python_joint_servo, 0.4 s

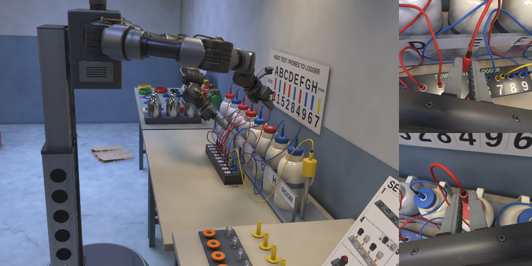R joints 86 30 -97 88 -38 -28 112, 727 -132 1087, 69 30 -66, 40 -92 1, 11. L joints 80 17 -120 102 -23 -56 132, 593 50 946, 71 -24 -66, -31 -95 2, 11. Torso joints 857. Base. Camera 118 -1598 1460, 20 93 -31, 98 -20 5
right.servo_j([1.508, 0.520, -1.688, 1.543, -0.655, -0.487, 1.960])
right.gripper.move(0.011)
left.servo_j([1.400, 0.304, -2.086, 1.778, -0.409, -0.976, 2.305])
left.gripper.move(0.011)
torso.move(0.857)
base.move(0.000, 0.000, 0.000)

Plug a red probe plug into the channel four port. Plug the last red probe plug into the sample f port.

right.servo_j([1.435, 0.507, -1.717, 1.487, -0.547, -0.492, 1.883])
right.gripper.move(0.000)
left.servo_j([1.240, 0.273, -2.192, 1.618, -0.065, -0.958, 2.057])
left.gripper.move(0.000)
torso.move(0.858)
